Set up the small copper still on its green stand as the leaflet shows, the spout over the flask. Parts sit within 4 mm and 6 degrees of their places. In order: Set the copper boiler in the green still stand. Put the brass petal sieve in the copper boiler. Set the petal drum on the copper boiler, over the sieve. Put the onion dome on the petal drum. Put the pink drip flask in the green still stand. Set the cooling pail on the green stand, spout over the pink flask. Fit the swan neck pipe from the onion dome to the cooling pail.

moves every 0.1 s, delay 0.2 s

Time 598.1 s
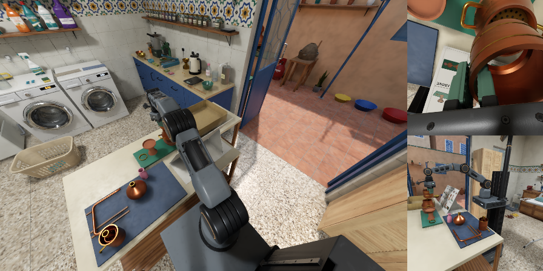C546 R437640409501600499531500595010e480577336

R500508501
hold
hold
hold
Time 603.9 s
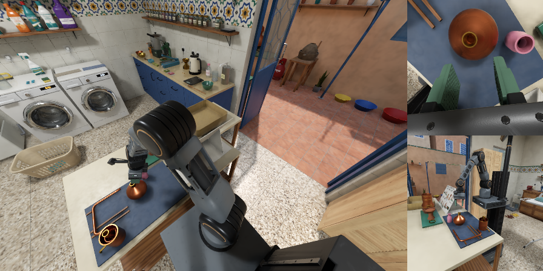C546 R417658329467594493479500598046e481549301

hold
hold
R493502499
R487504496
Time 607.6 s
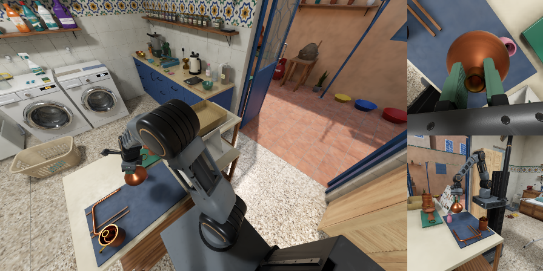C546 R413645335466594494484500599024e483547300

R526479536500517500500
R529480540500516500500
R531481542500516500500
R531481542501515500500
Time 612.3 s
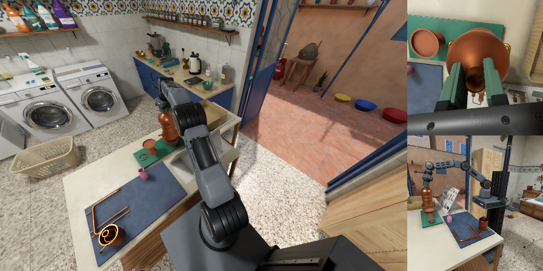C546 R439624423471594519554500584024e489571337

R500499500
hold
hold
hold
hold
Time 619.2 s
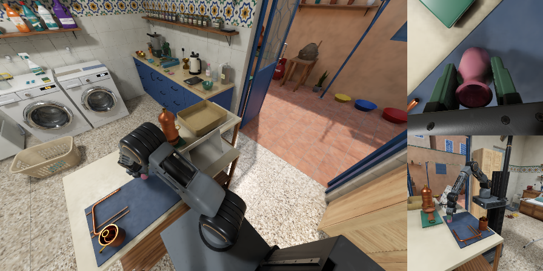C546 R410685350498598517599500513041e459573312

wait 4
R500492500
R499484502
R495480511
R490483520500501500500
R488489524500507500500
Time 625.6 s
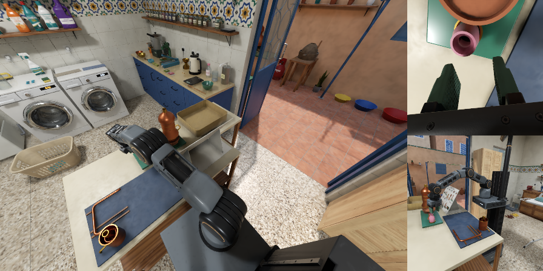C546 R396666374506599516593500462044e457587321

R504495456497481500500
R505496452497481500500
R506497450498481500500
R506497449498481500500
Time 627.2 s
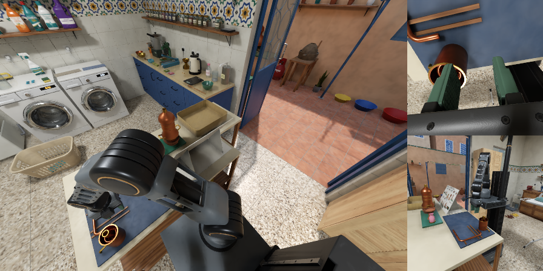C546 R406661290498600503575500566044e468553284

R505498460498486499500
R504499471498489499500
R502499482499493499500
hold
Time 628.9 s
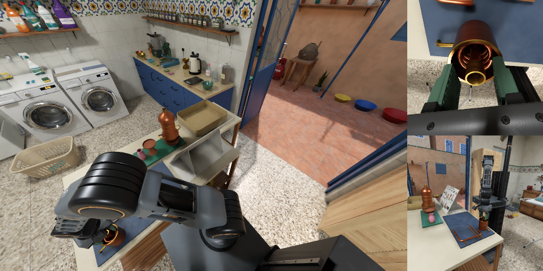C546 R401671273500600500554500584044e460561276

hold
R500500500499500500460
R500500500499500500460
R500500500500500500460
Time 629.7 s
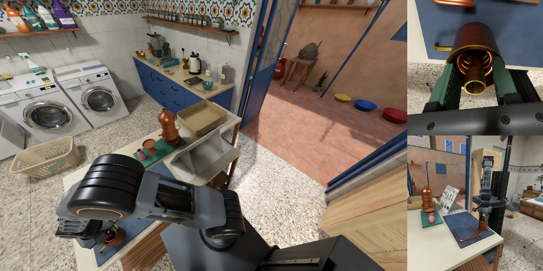C546 R401673273500600500554500584038e458562276

hold
hold
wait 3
R500491501
R500482503
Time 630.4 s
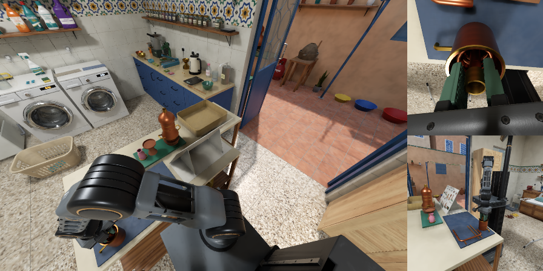C546 R401673273500600500554500584024e458562276

R501476512
R502475524
R503477538500501500500
R503480547500502500500
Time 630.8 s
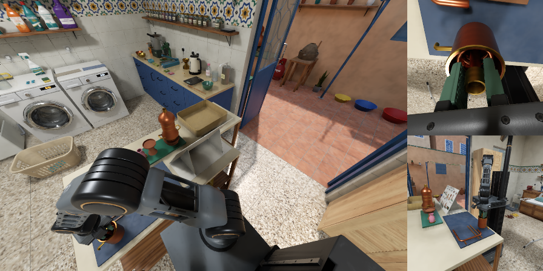C546 R401666277500600500554500584024e461559277

R504483551500502500500
R504485551500502500500
R504487552500502500500
R504488553
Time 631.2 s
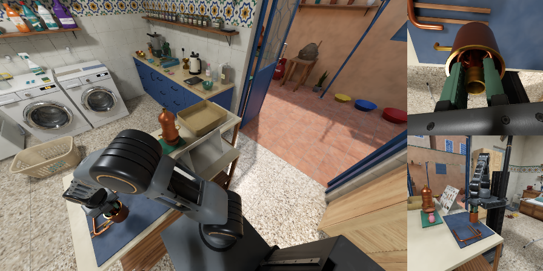C546 R403658296500600499556501583024e466555285

R504488553501501500500
R505488552501502500500
R504488552500502500500
R504488552500502500500
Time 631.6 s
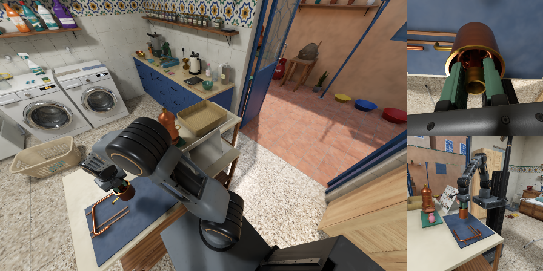C546 R404654319500600500558500582024e469555294

R504488552
R504488552500501500500
R504488552500502500500
R504488553
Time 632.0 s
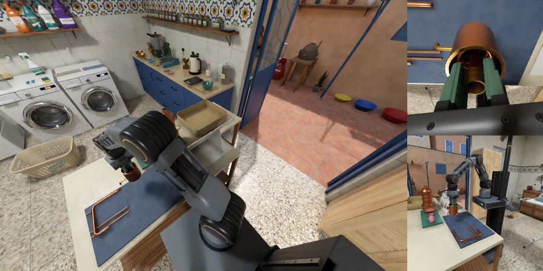C546 R406649341500600499560500580024e470557304

R504488552501501501500
R504489552501502501500
R504489552500502500500
R504490552500502500500
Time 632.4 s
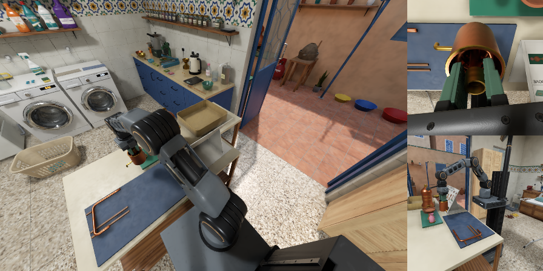C546 R408644363500600500562501579024e470563314

R504492549500502500500
R504495545501502500500
R503500538
R502504530
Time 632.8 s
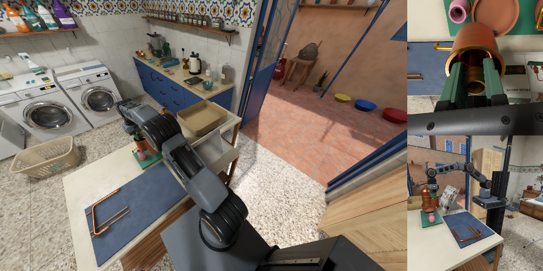C546 R409640385500600499564501577024e468574325

R501509518
R500511506
R500507500
hold
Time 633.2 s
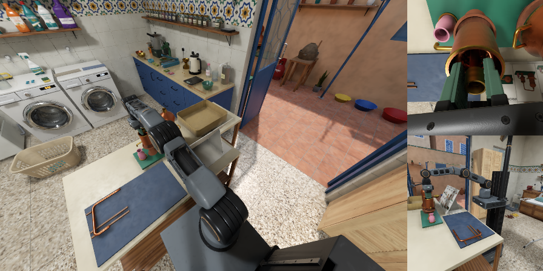C546 R410643396500600500565500576024e467588333

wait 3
R500500500
R500502500
R500503500
R500504500
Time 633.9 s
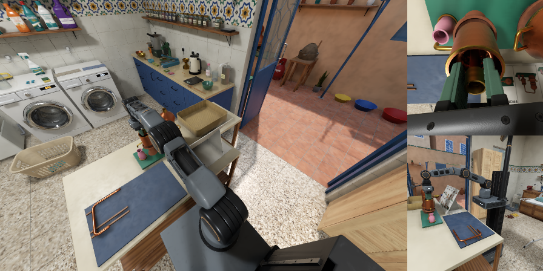C546 R410645396500600500565500576024e466589333

R500504500
R500504500
R500504499
R500504499
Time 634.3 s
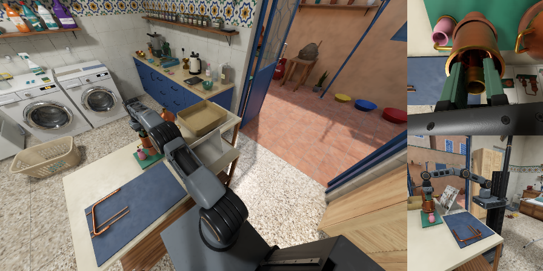C546 R410647396500600500565500576024e466589333

R500504500
R500504500
R501503500
R501503500
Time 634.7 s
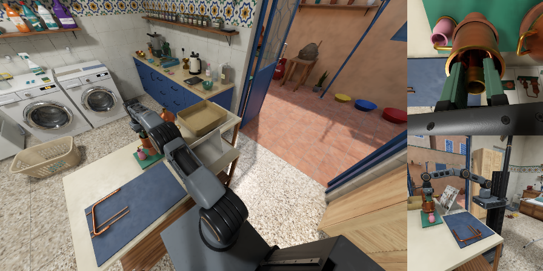C546 R410649396500600500565500576024e466590333

R500504500
R500499500
hold
hold
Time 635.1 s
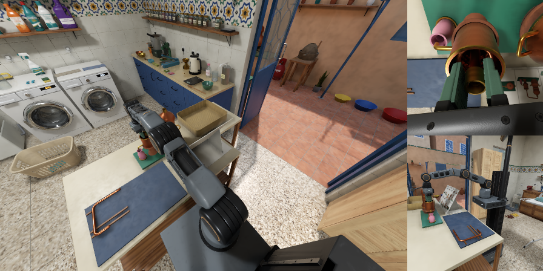C546 R410649396500600500565500576024e466590334

hold
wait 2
R500500500500500500520
hold
hold
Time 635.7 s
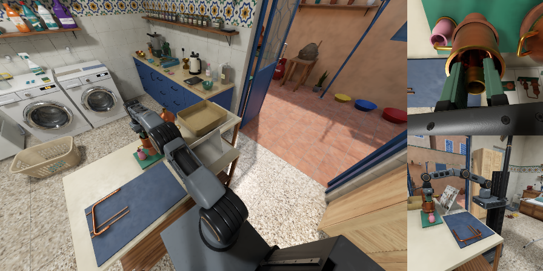C546 R410649396500600500565500576024e466590333

hold
hold
hold
hold
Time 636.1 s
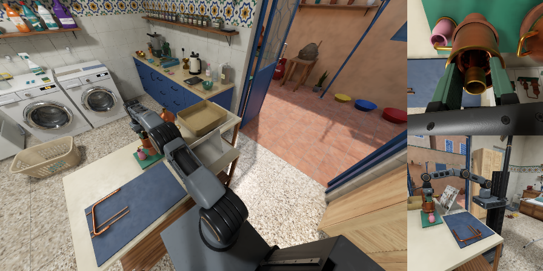C546 R410649396500600500565500576042e466590333

hold
R501496500
R501487500
R499478499
R497473495
R496477490499497500486
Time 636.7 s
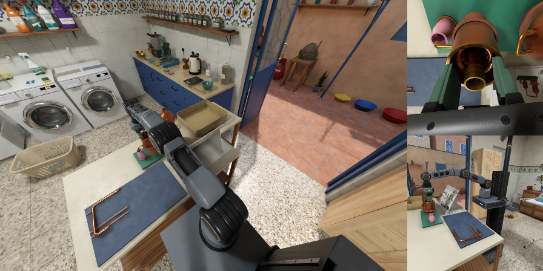C546 R410647396500600500565500576044e466589333

R494486485499491498500
R492495483499485497500
R491500481499480496500
R491502479499477496500
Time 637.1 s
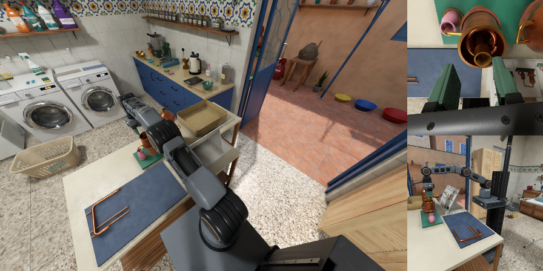C546 R408638392501600499560500580044e466586331

R490505476499475496500
R489506474499475496500
R489507473499475495500
R488507473499476495500
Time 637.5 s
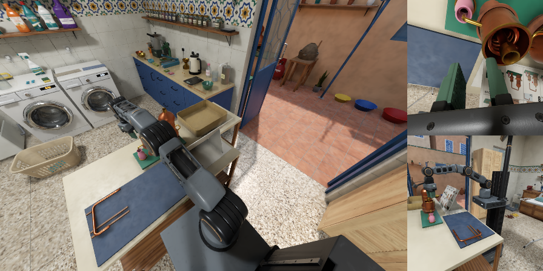C546 R404639383507600499531498595030e463583326

R487507473499476495500
R488507473499475496500
R488508473499475496500
R488508473501476496500
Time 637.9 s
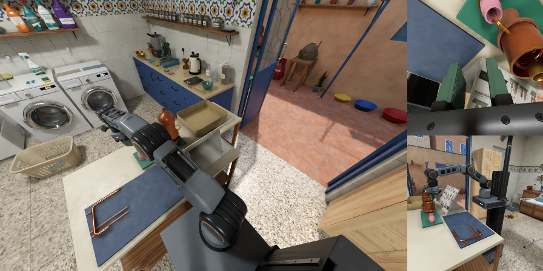C546 R399642371514599502495498600030e459581320

R487508473502476496500
R487507473503475496500
R487507474503475497500
R487507474503476497500
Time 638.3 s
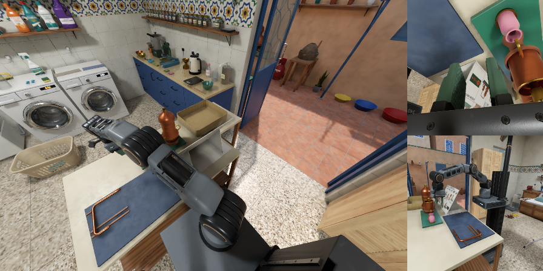C546 R394645360518598509459499591030e456579313

R487507474503476497500
R487507473503475496500
R487508473503475496500
R486508474503476497500
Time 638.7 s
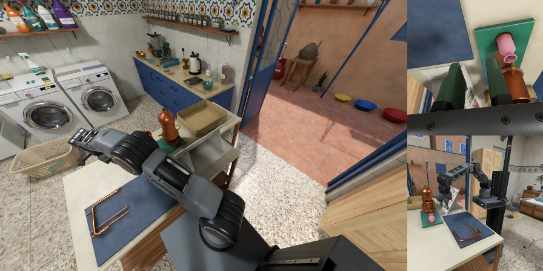C546 R388649349518596521429498571030e454576306

R486508474503476497500
R486507474503475498500
R486507473504475500500
R486507473505475501500
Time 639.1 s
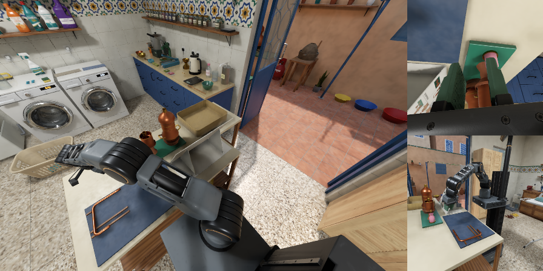C546 R383652337513594531408500540030e451575298

R485507473505476501500
R484507473504476500500
R485507473504475500500
R485507473504475501500
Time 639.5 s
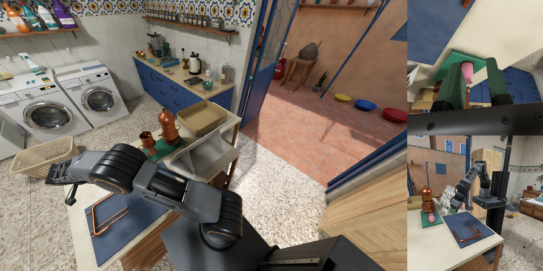C546 R376655326500592540400498504030e451573291

R485507473504476501500
R486507474504477501500
R488507477504480501500
R490504482503484501500
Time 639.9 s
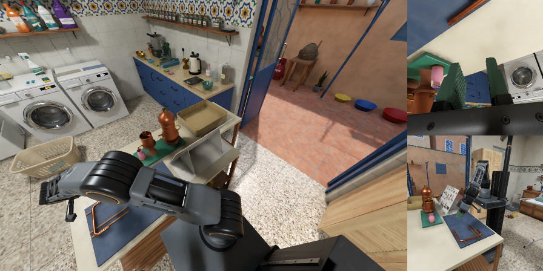C546 R370658314485589543405499468030e450572285

R493503487502489500500
R496502493501493500500
hold
R500500499
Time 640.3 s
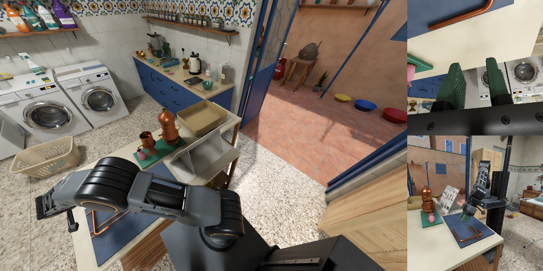C546 R365660306474587542416500446030e450572281

hold
hold
R501506495
R502514488
R503522480500499500500
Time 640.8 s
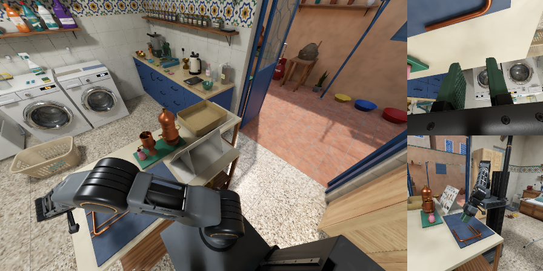C546 R365661305472587542417501444030e450572281

R503526475
R504529474
R504529476500499501500
R503524481
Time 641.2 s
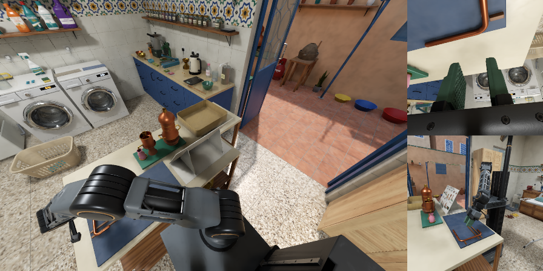C546 R366669297472587541418501443030e448576277

R502519486
R501514490
R502513493
R501511495
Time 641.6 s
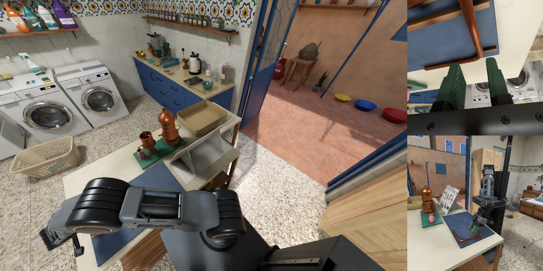C546 R367679289471586541418500442030e445581273

R501512496
R500513497
R500513499
R500513500
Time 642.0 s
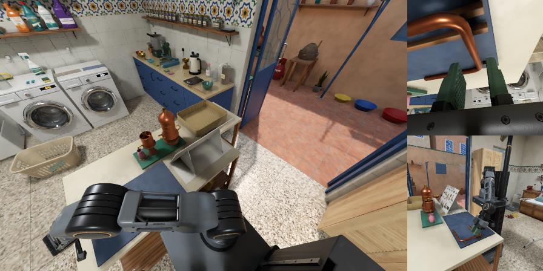C546 R368685286471586541418500443030e444584272

R500511500
R501507500
hold
hold
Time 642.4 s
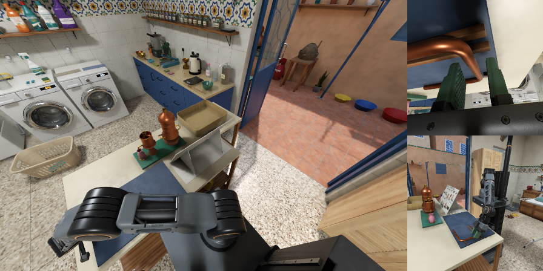C546 R368690286471586541418500442030e442588271

R500499500500500500470
R500500500
hold
hold
hold
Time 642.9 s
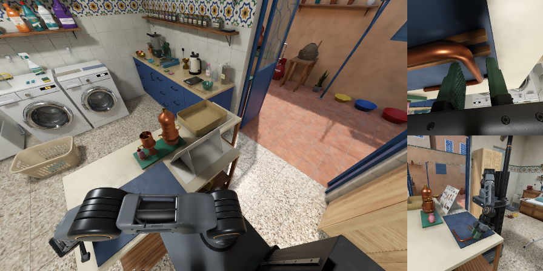C546 R368691286471586541418500442026e442589271

hold
hold
hold
R500490500
R502481501
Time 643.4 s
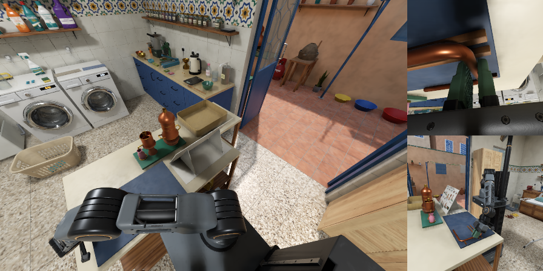C546 R368691286471586541418500442011e442589271

R509474504500503500500
R516473507500507499500
R517478507501514498500
R517486507502520497500
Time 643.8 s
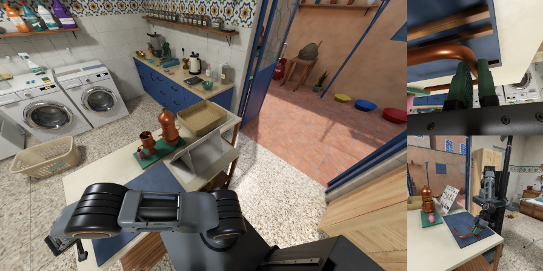C546 R370683287472586542417500445011e445583272

R517489506502523497500
R519488507502523497500
R521487508502523498500
R523487509502524498500
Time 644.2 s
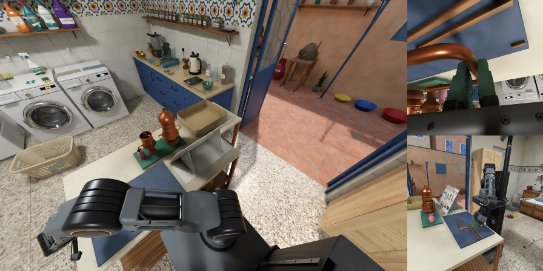C546 R378676290489586549404504471011e447578272

R524486509502524497500
R524485509501523497500
R525486509501523497500
R526486509502523497500
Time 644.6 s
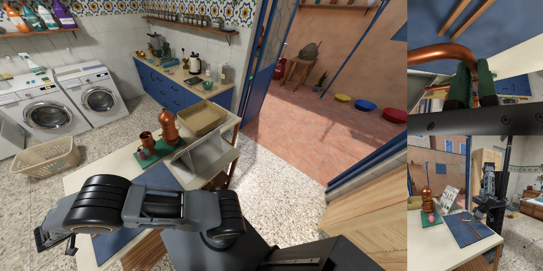C546 R388670294509585551400507506011e448576273

R527485509502523497500
R527485509502523497500
R528485510502524497500
R529484510501524497500
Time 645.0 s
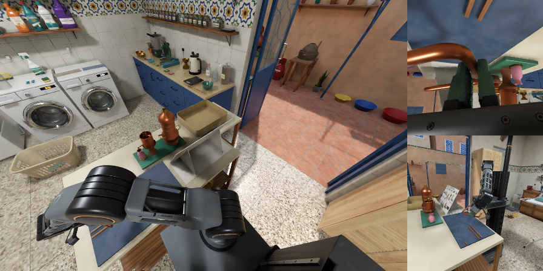C546 R399664297529584546409510539011e451572276

R531483511500524499500
R534482513499523500500
R536481514498523501500
R536480515498523501500
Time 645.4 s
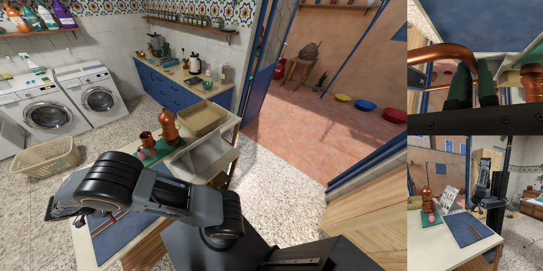C546 R412658302545583534428511569011e455566281

R537480515499524501500
R538480515499524501500
R539479516498523501500
R539479517498523501500
